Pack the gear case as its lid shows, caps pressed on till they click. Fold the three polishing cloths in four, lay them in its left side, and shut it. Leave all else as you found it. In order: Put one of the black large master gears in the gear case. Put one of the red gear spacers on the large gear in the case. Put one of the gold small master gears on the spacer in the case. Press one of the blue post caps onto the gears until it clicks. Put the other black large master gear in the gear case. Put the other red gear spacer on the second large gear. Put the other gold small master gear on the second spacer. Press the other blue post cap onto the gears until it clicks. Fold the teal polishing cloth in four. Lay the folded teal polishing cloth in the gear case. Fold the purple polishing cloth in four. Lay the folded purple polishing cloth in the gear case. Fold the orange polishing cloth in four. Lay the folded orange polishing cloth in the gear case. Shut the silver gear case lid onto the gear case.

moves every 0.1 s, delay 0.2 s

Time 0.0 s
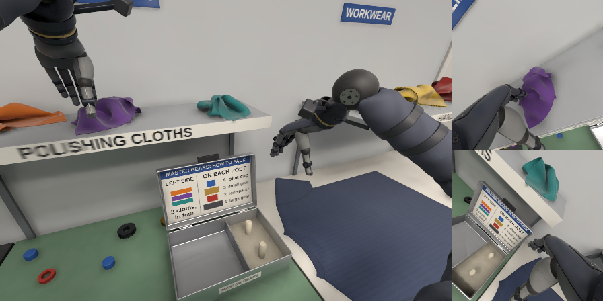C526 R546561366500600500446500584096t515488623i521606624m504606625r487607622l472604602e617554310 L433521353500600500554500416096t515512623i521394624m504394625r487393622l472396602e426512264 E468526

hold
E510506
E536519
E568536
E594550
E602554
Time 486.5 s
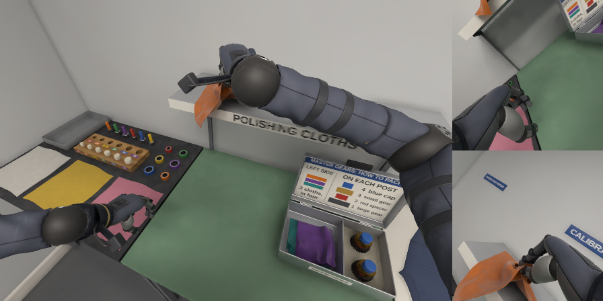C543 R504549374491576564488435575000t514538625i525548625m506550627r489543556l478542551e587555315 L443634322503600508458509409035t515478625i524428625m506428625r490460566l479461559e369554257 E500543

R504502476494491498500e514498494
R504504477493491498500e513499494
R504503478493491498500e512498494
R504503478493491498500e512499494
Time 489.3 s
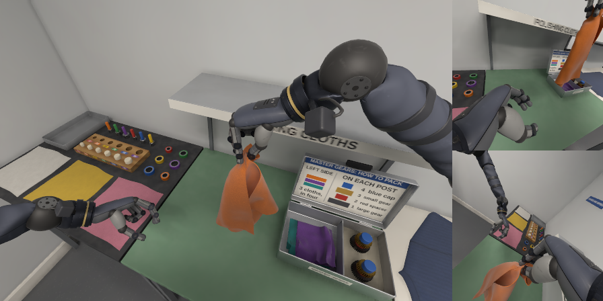C543 R512567323489599501408489538000t514538625i525548625m506550626r489543556l478542551e610559302 L451626314568566468457501410035t515478625i524428625m506428625r490460566l479461559e368556251 E500543

R502503498501490497500 L506497505495498489500e502516501
R501503498500490497500 L506497505495498489500e502520498
R500504499500490498500 L505497507495497489500e503524496
R501504499500490498500 L505497509495497489500e504526496
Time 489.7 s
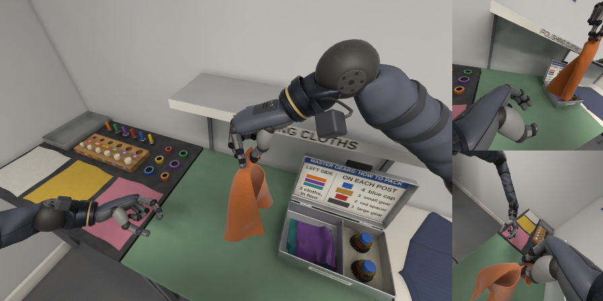C543 R513569322492600501403492523000t514538625i525548625m506550626r489543556l478542551e609561303 L454624316579551466460501408035t515478625i524428625m506428625r490460566l479461559e368561252 E500543

R501503499500489497500 L506497510495498489500e505526497
R501503499500489497500 L506497510496498490500e506524499
R501502499500490498500 L506498509496498491500e506522499
R501502499500491498500 L505498508496498492500e506519499
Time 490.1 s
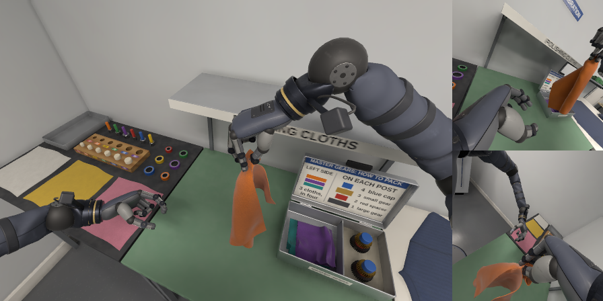C543 R514570321495600500401495509000t514538625i525548625m506550626r489543556l478542551e608561304 L456622319587537466463501407035t515478625i524428625m506428625r490460566l479461559e370572251 E500543

R500501499501493498500 L504498507497498493500e506517499
R500501499501494498500 L504498506498498494500e506514500
R500501500500494499500 L503498505498499495500e505511501
R500501500500496499500 L502498504498499496500e504509501
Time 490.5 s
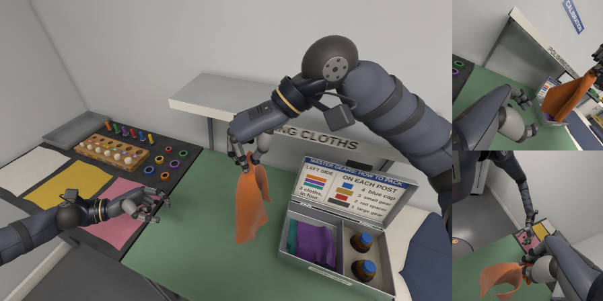C543 R514571321498600500400498496000t514539625i525548625m506550626r489543556l478542551e605562305 L458621323591524467466500406035t515478625i524428625m506428625r490460566l479461559e373580251 E500543

R500501500500498499500 L502500503e502506500
L501500501500500499500e501502501
hold
hold
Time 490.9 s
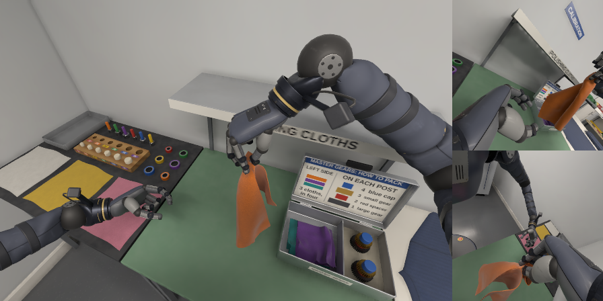C543 R514572321500600500401500489000t514539625i525548625m506550626r489543556l478542551e604561306 L460620325593518468467500405035t515478625i524428625m506428625r490460566l479461559e374584251 E500543

hold
hold
hold
hold
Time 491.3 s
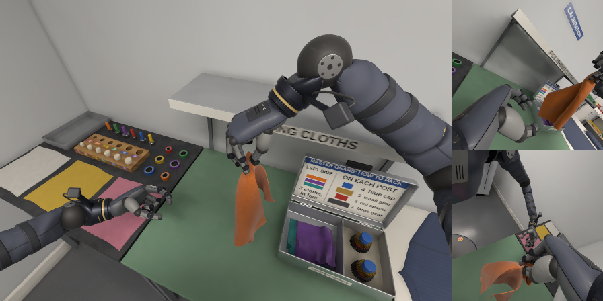C543 R514572321500600500401500489000t514539625i525548625m506550626r489543556l478542551e604562306 L459620325593517468467500406035t515478625i524428625m506428625r490460566l479461559e375584252 E500543

hold
hold
hold
hold
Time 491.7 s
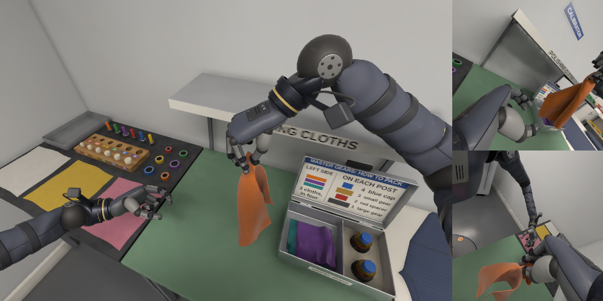C543 R514572321500600500401500489000t514539625i525548625m506550626r489543556l478542551e604562306 L459620325593517468467500406035t515478625i524428625m506428625r490460566l479461559e375584252 E500543

hold
hold
hold
hold
